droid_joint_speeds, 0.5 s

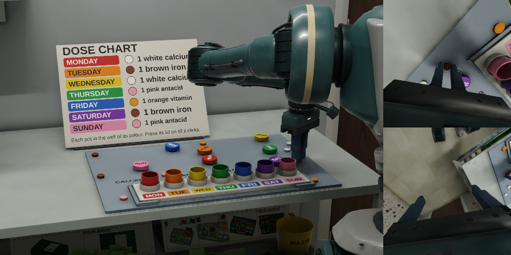R joints 95 40 -84 114 -83 96 -105, 396 -129 238, 0 0 -100, 0 100 0, 110. L joints 71 39 -91 94 -106 78 -71, 465 175 30, 0 0 -100, -79 62 0, 17. Torso joints 414. Base. Camera -1117 333 641, 94 7 -32, 8 -100 1

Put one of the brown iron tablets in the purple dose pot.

[0.00, 0.00, 0.00, 0.00, 0.00, 0.00, 0.00, 0.00, 0.09, 0.55, 0.07, 0.69, 0.08, 0.14, 0.11, 0.86, 0.000, 0.000, 0.000, 0.000]
